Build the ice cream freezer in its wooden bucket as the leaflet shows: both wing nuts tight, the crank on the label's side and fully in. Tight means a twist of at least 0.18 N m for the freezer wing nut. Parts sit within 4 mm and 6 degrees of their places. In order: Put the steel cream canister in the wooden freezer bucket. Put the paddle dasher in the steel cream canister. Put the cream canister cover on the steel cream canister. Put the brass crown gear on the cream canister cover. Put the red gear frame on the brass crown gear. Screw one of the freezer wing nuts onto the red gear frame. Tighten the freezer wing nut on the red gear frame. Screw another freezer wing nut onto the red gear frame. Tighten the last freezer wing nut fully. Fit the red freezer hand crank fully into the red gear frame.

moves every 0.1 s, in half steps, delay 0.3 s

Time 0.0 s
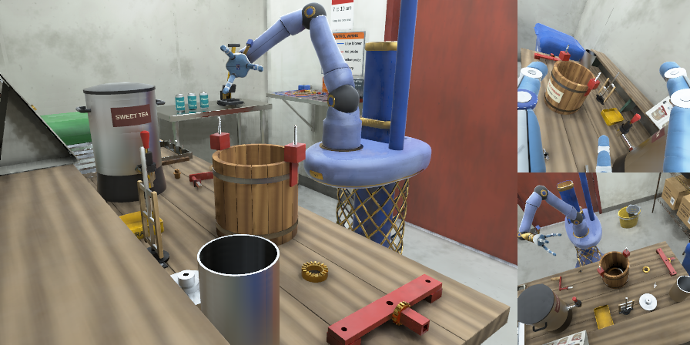C518 R483524598498508400400501502142t500418647i571541647m429541647e554480643

hold
R500494500
R500480500e500482500
R500464500e500464500
R500452500e500454498
R500448500e502454496
R500452500e502456498
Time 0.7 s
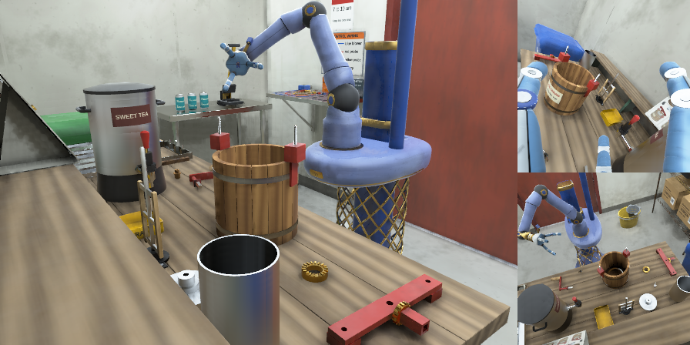C518 R483519598498508400400501502142t500418647i571541647m429541647e554477642

R500458500e500458502
R500468500e496460506
R500484500e496474506
hold
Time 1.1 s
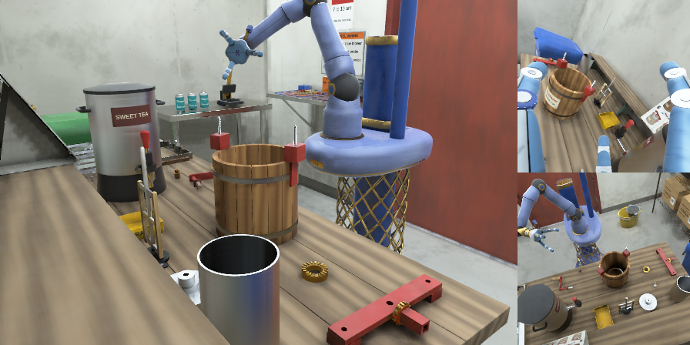C518 R483511598498508400400501502142t500418647i571541647m429541647e554468642

R500500500
hold
hold
hold
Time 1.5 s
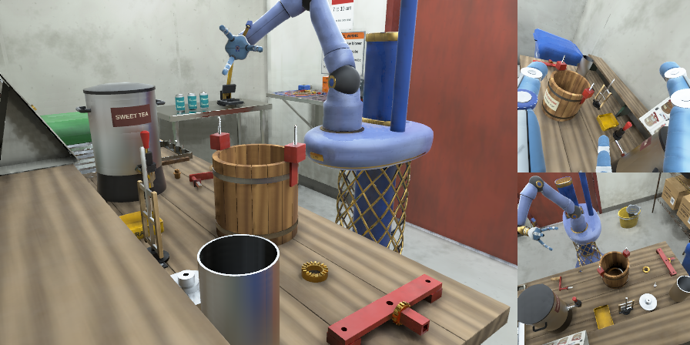C518 R483509598498507400400501502142t500418647i571541647m429541647e553464643

B503504500
B508511500
B515520500
B521527501
B526535501
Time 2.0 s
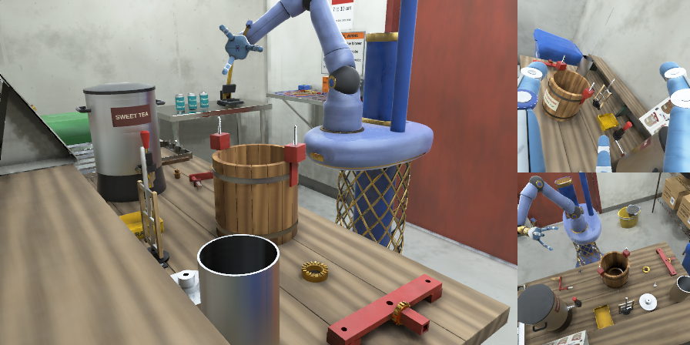C518 R483509598498507400400501502142t500418647i571541647m429541647e554464640

B531541501
B535547501
B538551501
B541555501
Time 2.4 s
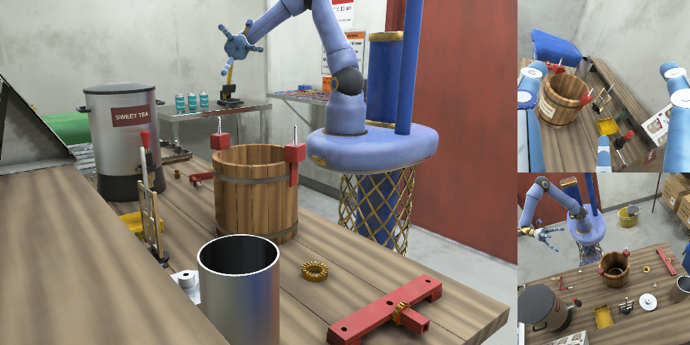C518 R484509582498507400400501502142t500418647i571541647m429541647e554464623

B543557501
B543557501
B543557501
B542555501
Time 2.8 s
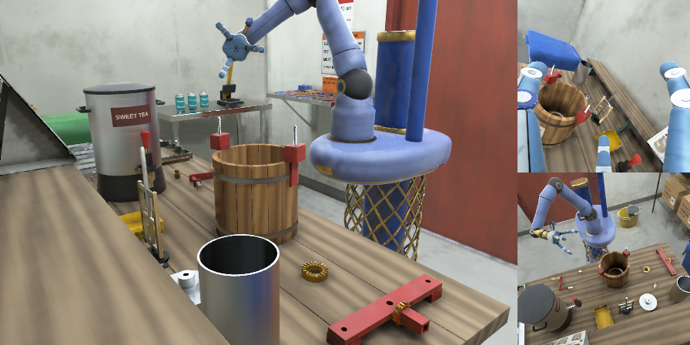C518 R485509554499508400400501501142t500418647i571541647m429541647e554464595

B540553501
B536548501
B532543501
B527536501
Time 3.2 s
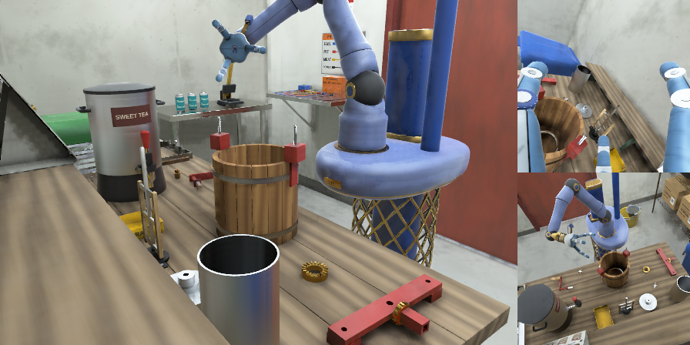C518 R485509521499508400400501501142t500418647i571541647m429541647e555464567

B522529501
B516521501
B510513500
hold
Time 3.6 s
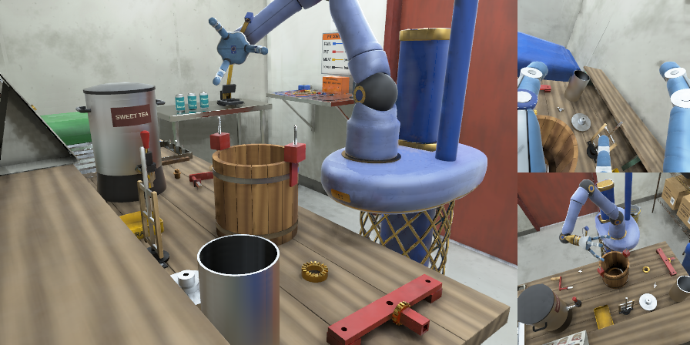C518 R486509503499508400400501501142t500418647i571541647m429541647e556464547

hold
hold
hold
hold
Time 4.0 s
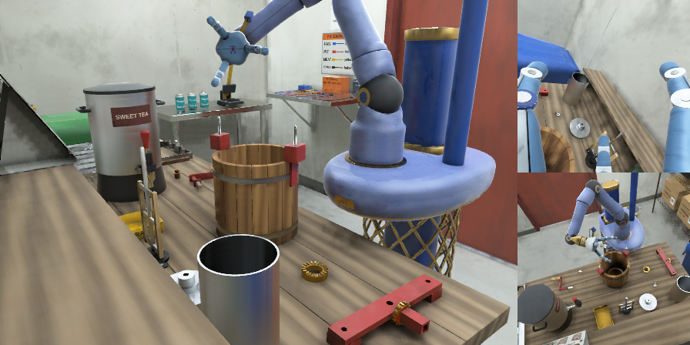C518 R486509498499507400400501501142t500418647i571541647m429541647e556464543

R500500500
R498504492502498500500
R494508482506492500500
R491514470510488498500e476504489
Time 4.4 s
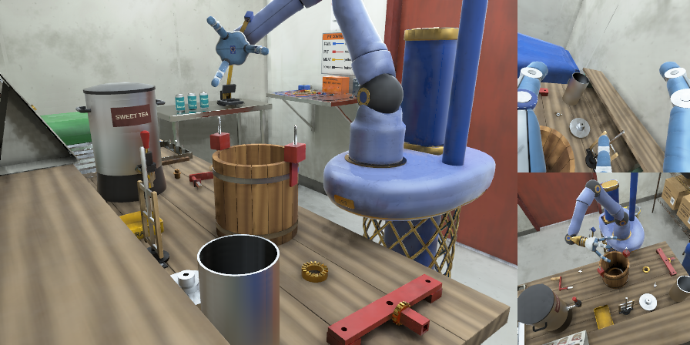C518 R486509498499508400400501501142t500418647i571541647m429541647e556464543

R487520458514486498500e468502481
R485526444518482500500e461504473
R486530434522478501500e455506469
R484534426524474503500e451506461
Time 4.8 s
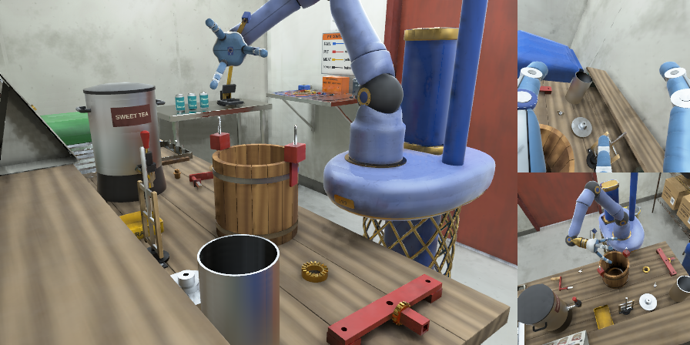C518 R485511493505512401400501495142t500418647i571541647m429541647e551465541

R486538416528472505500e449506453
R488540406530470507500e449508443
R492542396532470509500e452508433
R495542390532470513500e456508423
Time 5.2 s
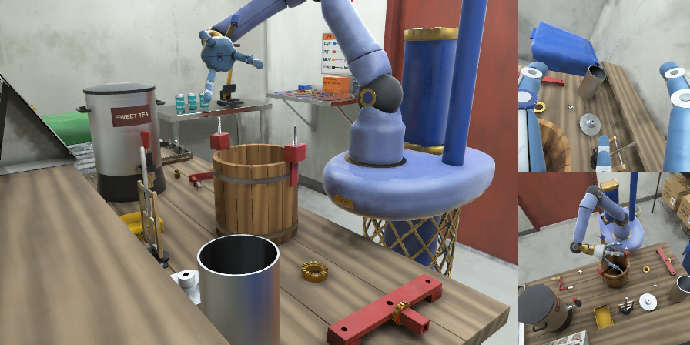C518 R482519477524530408403503475142t500418647i571541647m429541647e541467534

R499542386532470517500e462506415
R505540384532470519500e470506411
R511536380532470521500e478508407
R515532382527472525500e488508408
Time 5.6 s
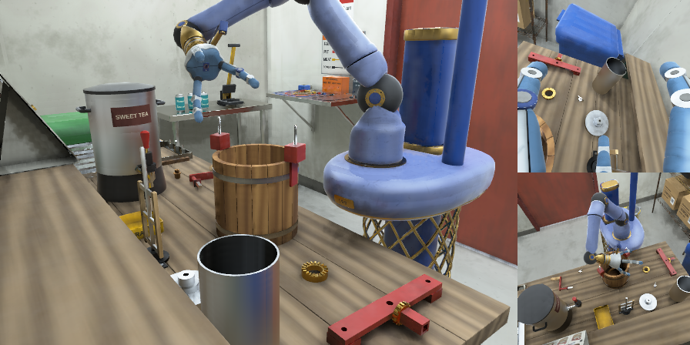C518 R481528458539549422410503457142t500418647i571541647m429541647e531469519

R521528384523472527500e498506408
R527522389521474527500e506506412
R528516397517476526500e512506420
R530512405513480524500e518504428
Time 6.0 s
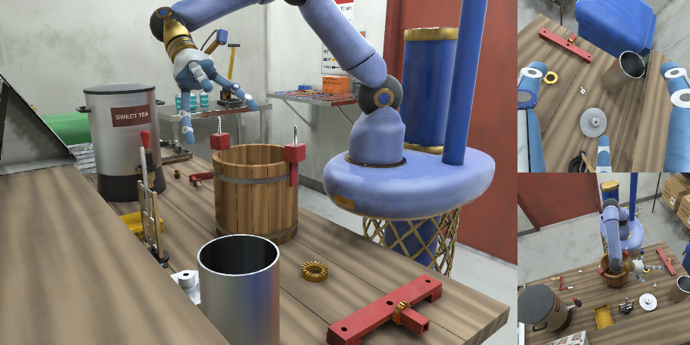C518 R484537431545572446423501436142t500418647i571541647m429541647e527471499

R530508417509482522500e519504438
R528506429508486520500e519504448
R523504443506488516500e517502460
R519502458504492512500e515500470
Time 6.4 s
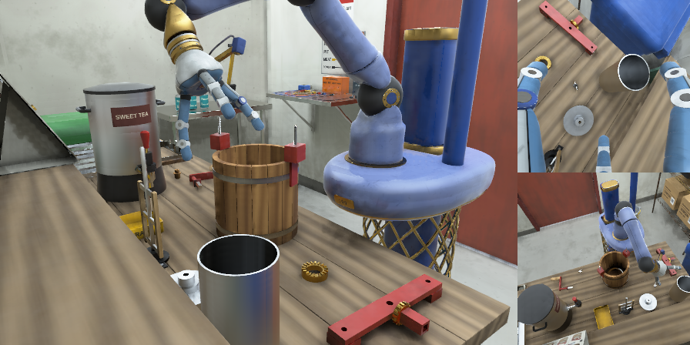C518 R489540414540583460433497426142t500418647i571541647m429541647e529473484

R513500474502494508500
hold
hold
hold
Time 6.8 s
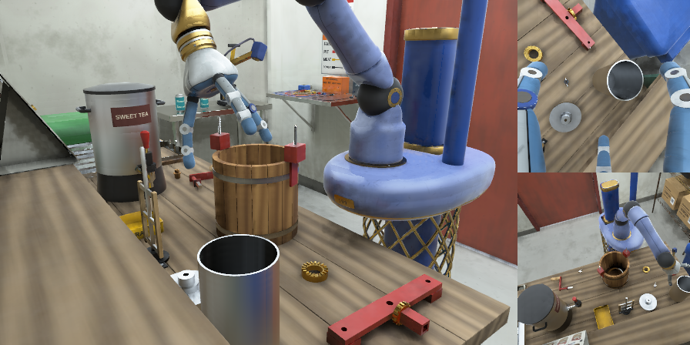C518 R493541403534588467440493420142t500418647i571541647m429541647e532473477

hold
hold
R498506494502500502500
R495522478508496506500
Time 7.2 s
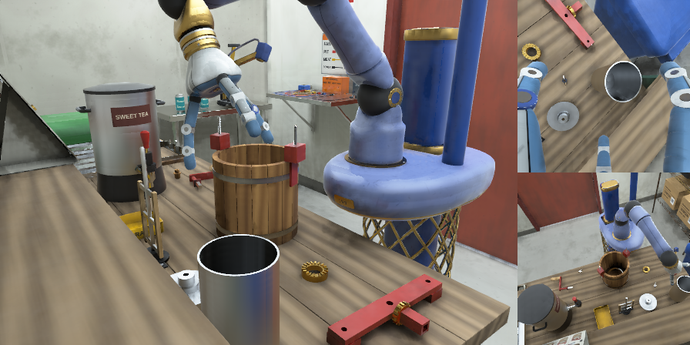C518 R493541402533588467441493420142t500418647i571541647m429541647e532473477

R491548454516488514500
R492572430523482525500e498560408
R498584412529480533500e515576388
R510584406529478539500e531580385
R518572412525480539500
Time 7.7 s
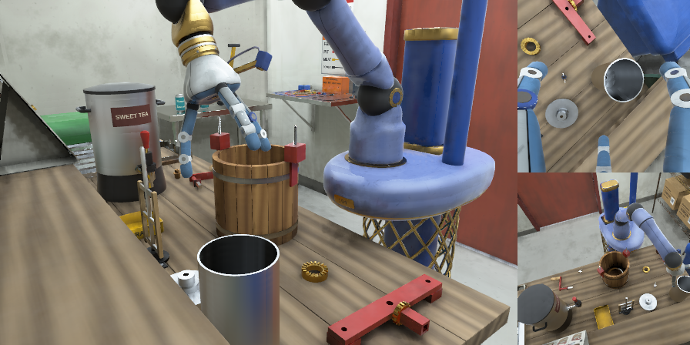C518 R491550394527594479447496415142t500418647i571541647m429541647e530481466

R522552432517484532500
R515530458509490522500
hold
hold
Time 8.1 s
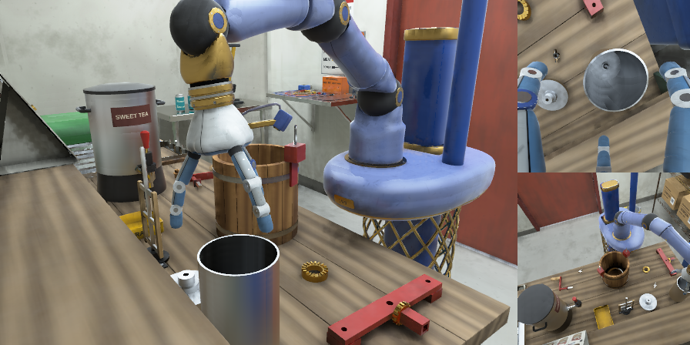C518 R494564378505600499460501408142t500418647i571541647m429541647e537497445

hold
hold
R500508502t500504500i497498500m503498500
R500520502500498500500t500509500i492495500m508495500
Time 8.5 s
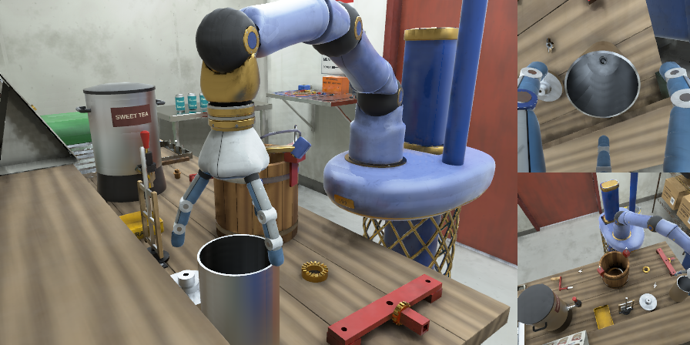C518 R494566376500600500462500407142t500418647i571541647m429541647e538498443

R498540502t500508501i496498501m504498501
R498556502t500510502i487493503m513493503
R500558502t500500499i498499499m502499499
R500548500498500502500t500499499
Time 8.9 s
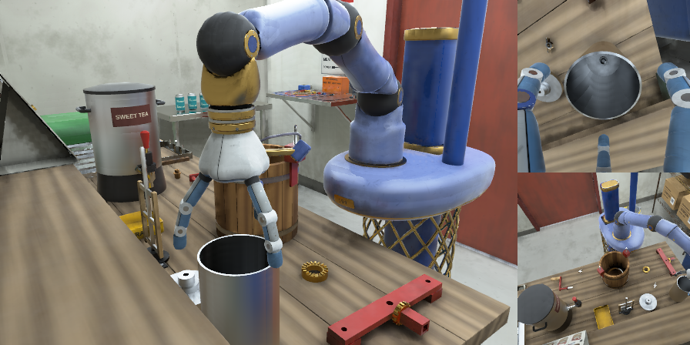C518 R494570376500600500463500407133t500426647i565537647m435537647e538499443

R500534500t500499499i502501498m499501498
R500522500t500502500i497498500m503498500
R500510500t500513502i483490502m517490502
Rt500503500i497498501m503498501
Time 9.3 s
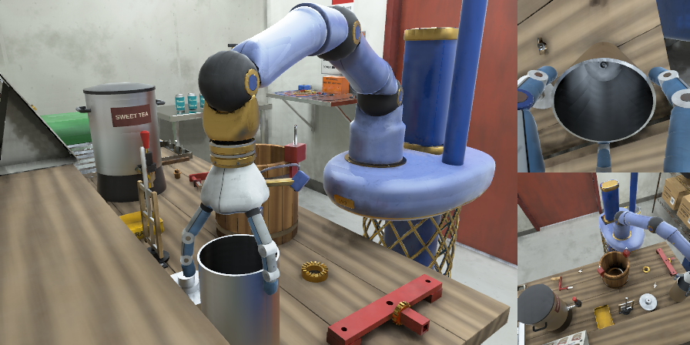C518 R494580376500600500463500407127t500428647i562536647m439536647e538500443

Rt500498499i504503499m495503499
R500500502t500495498i507504498m493504498
Rt500500499i501501499m499501499
Rt500507500i493496500m507496500
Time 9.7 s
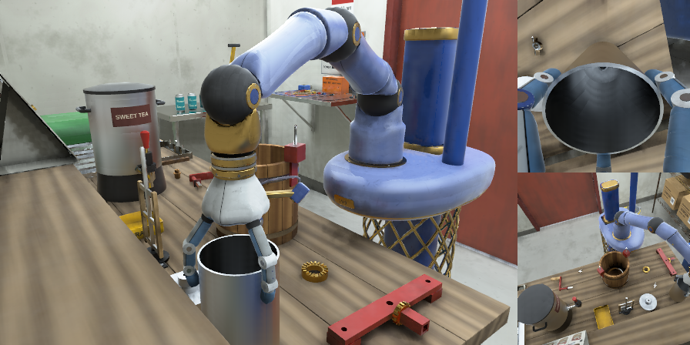C518 R494582376500600500463500407114t500433648i556532648m444532648e538501443

Rt500508500i490494500m510494500
Ri496498500m504498500
Rt500503501i495497501m505497501
Rt500513501i482489500m518490500
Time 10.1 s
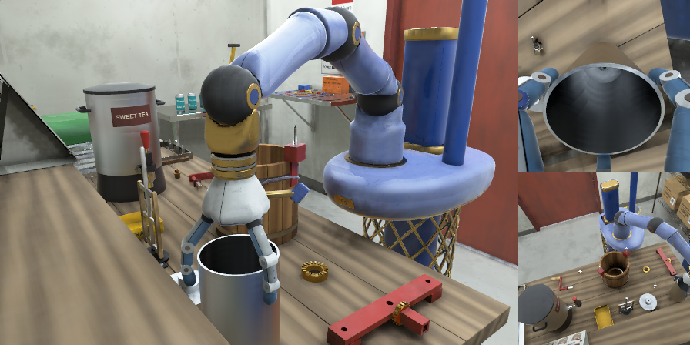C518 R494582376500600500463499407113t500435646i556532647m444532647e537500443

Rt500524500i469482497m531482497
Rt500527499i465480496m534480496
hold
hold
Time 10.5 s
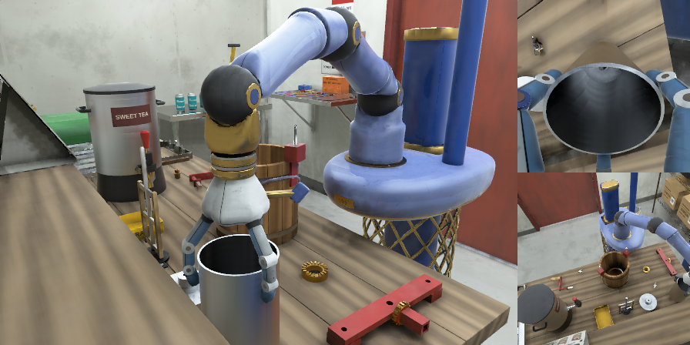C518 R494582376500600500463500407109t500437647i554531647m446531647e537501443

R500488500
R502476504m534481496
R503460524
R505450550
R506438576500498500500
R508436590
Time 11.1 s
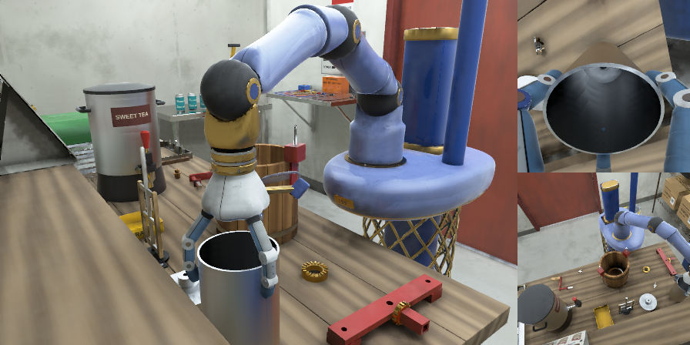C518 R494579378500600500463500407109t500437647i554531647m446531647e538497444

R508438596502496498500
R504438598
R502436596502496500500
R502434596
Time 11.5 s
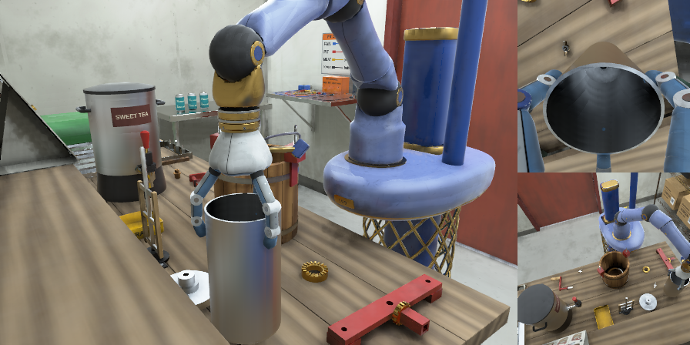C518 R495567395500600499465499406109t500437647i554531647m446531647e542479458

R500432594502496498500
R496430592502496498500
R494430590502496498500
R492426590500494500500
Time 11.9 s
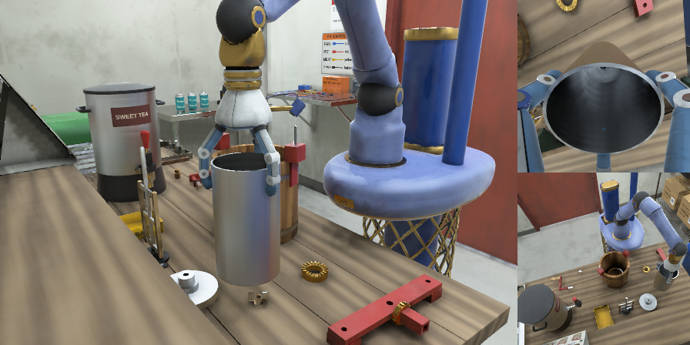C518 R496554414499600499467499406109t500437647i554531647m447531647e548466472

R490424588500494498500
R486424588502494498500
R484424586502494500500
R482426586502494500500
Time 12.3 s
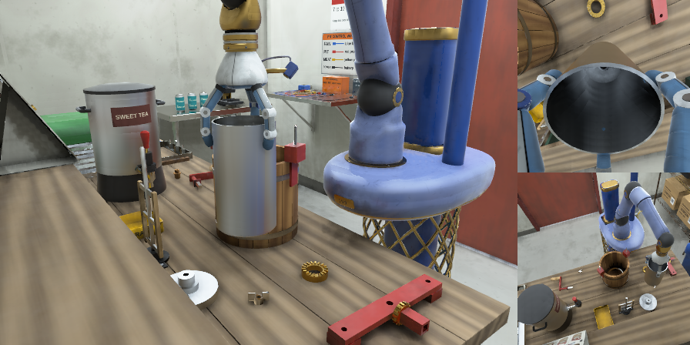C518 R494538435500600499471499404109t500437647i554531647m447531647e555458485

R484430592502494498500
R486442596502494498500i466479496m534482496
R494458602502492500500
R505474606500492500500
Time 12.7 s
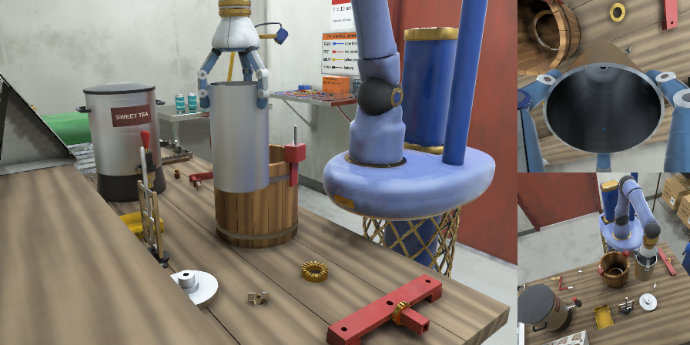C518 R491526451500600499475499403109t500437647i554531647m446531647e560455494

R515490610500492500500
R521500609502492498500
R525508609502492498500
R528514605502492500500
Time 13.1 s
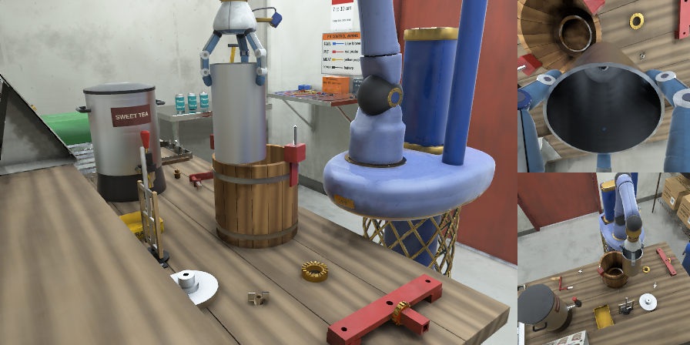C518 R493521476500600499481499402109t500437647i554531647m447531647e568453502

R526524595502492500500
R522538577502494498500
R513560544502496498500
R506578516
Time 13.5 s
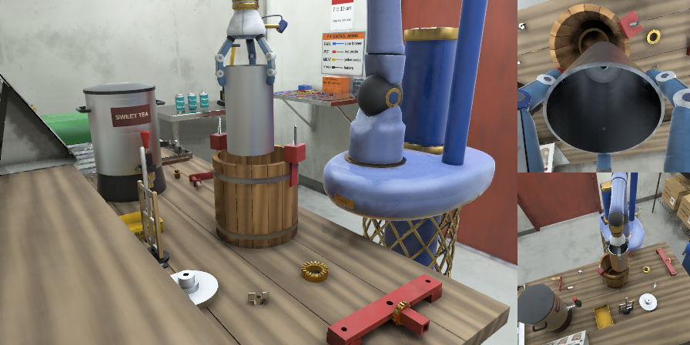C518 R498524494501600499486499401109t500437647i554531647m447531647e577452508

R502580502
R500572500
R500554500
R500532500
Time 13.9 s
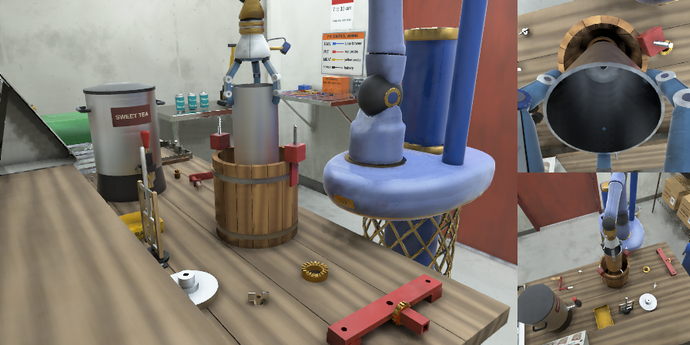C518 R499540500502600500488500401109t500437647i555531647m447531647e576452507

R500512500
hold
Ri464481496m533481496
R502496498
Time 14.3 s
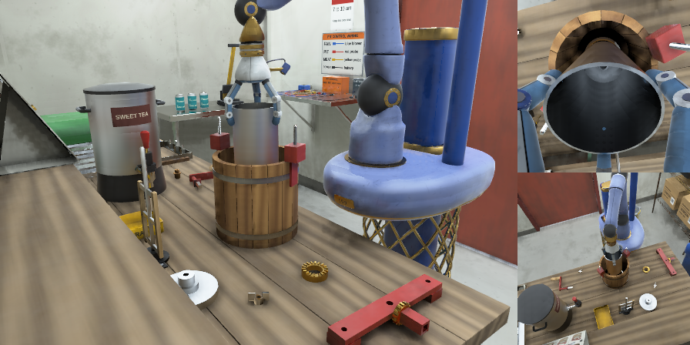C518 R499548500502600500488500401109t500437647i555531647m447531647e572452506

R500498498
R500508500
R498520500500500502500
R498540498
R498556498
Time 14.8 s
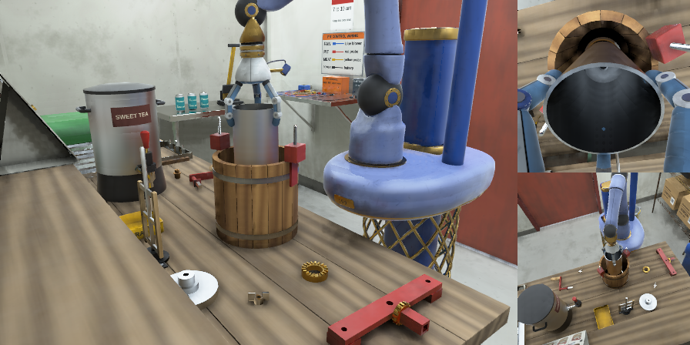C518 R499549500501600500488500401109t500437647i554531647m447531647e572452506

R500568498i466479496
R500568500
R502564500
R500558502
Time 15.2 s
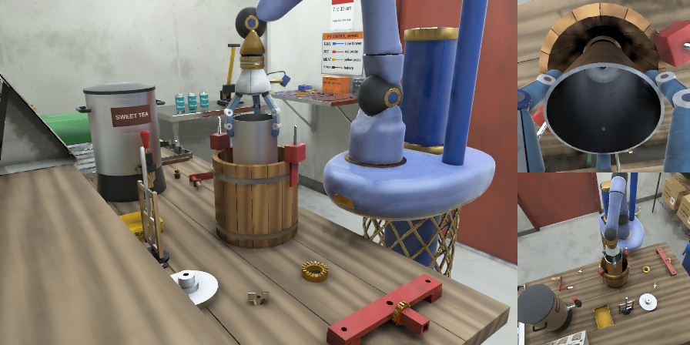C518 R499561500501600500488500401109t500437647i554531647m446531647e566453504

R500544502
R502528500
R502518500
R500514500
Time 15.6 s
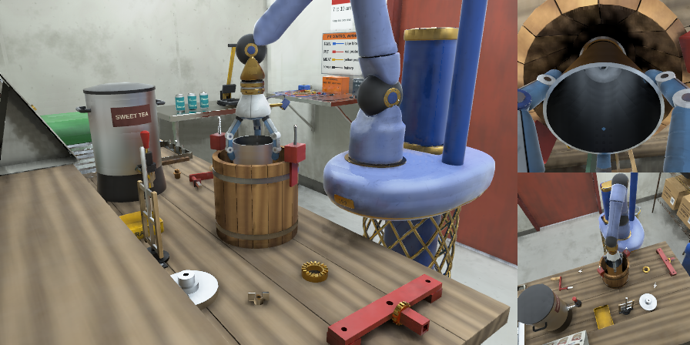C518 R499573500501600500488500401109t500437647i554531647m447531647e558455501

R500508500
R500500500
hold
hold
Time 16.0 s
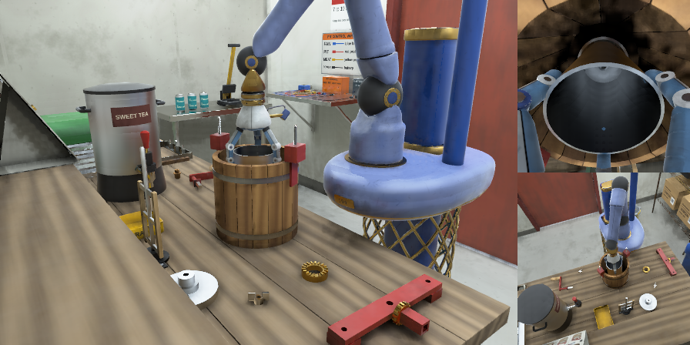C518 R499577500501600500488500401109t500437647i554531647m447531647e555456501

R500502500t500513500i482490500m517490500
Rt500499500i500500501m500500501
R500500500i501500500m499500500
Rt500499500i501501500m499501500
Rt500499500i501501500m499501500
Rt500498500i502501500m498501500
Rt500491500i507504500m493504500
Rt500493500m493504500
Ri504503500
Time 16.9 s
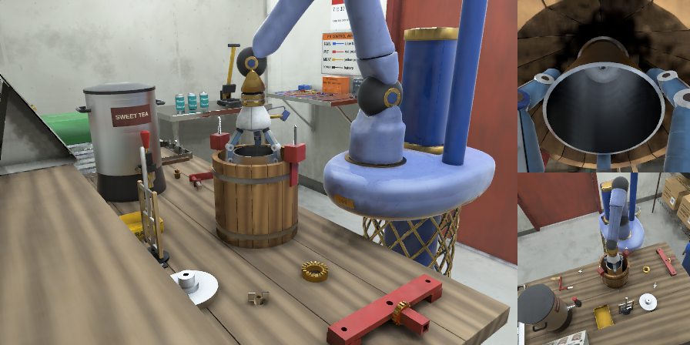C518 R499577500501600500488500401115t500434647i557533647m444532647e555456501

hold
hold
hold
hold
R500498500
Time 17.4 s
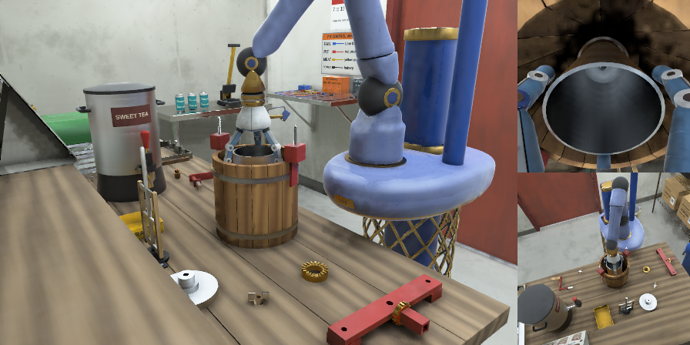C518 R499577500501600500488500401130t500427647i563537647m437536647e555456501

hold
R500498500
R500492500
R500482500
R500466500
R500448500
R500446500
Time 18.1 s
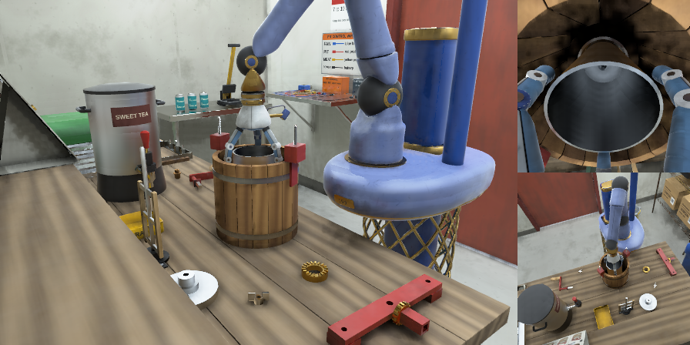C518 R499575500501600500488500401130t500427647i563537647m437536647e557455501

R500458500
R500476500500500500500
hold
R500498500
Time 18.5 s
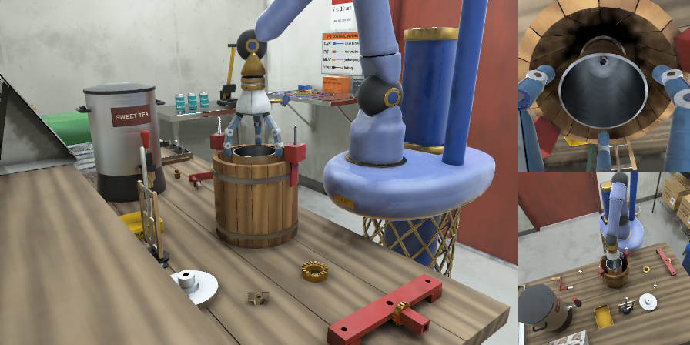C518 R499566500500600500488500401130t500427647i563537647m437536647e563454503

hold
hold
R496490498500500504500t500507500i496498499m503498499
R490480492498500510500t500513500i492495499m508495499
R478474479497498522500t500512500i491494500m509495500
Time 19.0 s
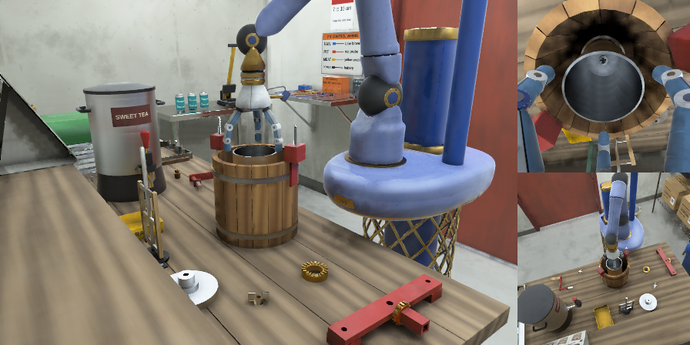C518 R499564500500600500488500401130t500427647i563537647m437536647e564453504

R467472467495494532500t500507500i490494500m510494500
R457470459493494538500t500504500i489494500m511494500
R455470457493494538500t500503500i490494500m510494500
R447466453491494540500t500505500i490494500m510494500
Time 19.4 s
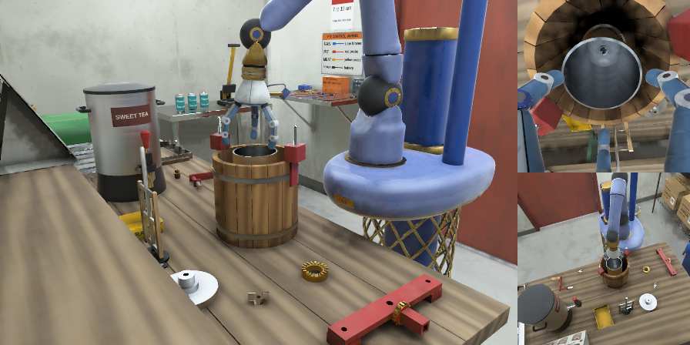C518 R494560496486599498490496401106t500440647i553531647m447531647e570452505

R437464449491492538500t500507500i490494500m510494500
R423472450493492532500t500509500i490494500m510494500
R407482452495492522500t500509500i489494500m510494500
R397486450498492508500t500509500i496498500m504498500
